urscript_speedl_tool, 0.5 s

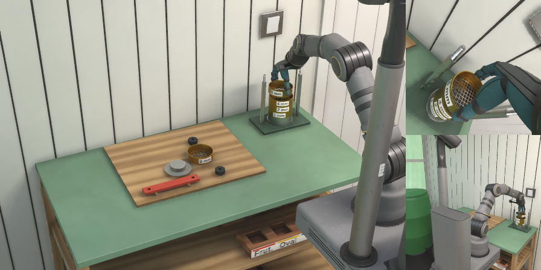R 252 956 1831, 0 100 0, -40 0 92, 75, tips 13 -6 104, 18 82 105, 4 82 105. Base. Camera 1096, 0 53 85, 100 1 0

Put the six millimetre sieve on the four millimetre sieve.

speedl(in_tool([-0.007, 0.000, 0.026, -0.01, -0.02, 0.00]), a=5)
rq_move(66)
set_thumb([0.000, 0.000, 0.000])
set_index([0.000, 0.000, 0.000])
set_middle([0.000, 0.000, 0.000])
set_base([0.000, 0.000, 0.000])
